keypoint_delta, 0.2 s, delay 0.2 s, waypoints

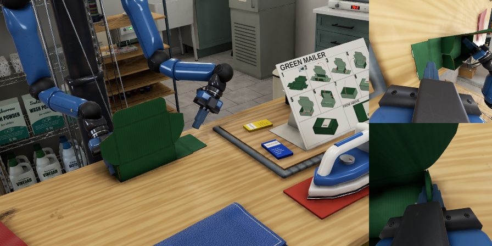R -306 684 1082, 35 73 -58, -85 0 -52, 13. L -27 647 1280, -54 70 -47, -75 -65 -10, 0. Base. Camera 1624, -5 44 90, 99 11 0

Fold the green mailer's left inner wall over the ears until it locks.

R500502500495499496506499503 L523548523506488480499492490 B500500500
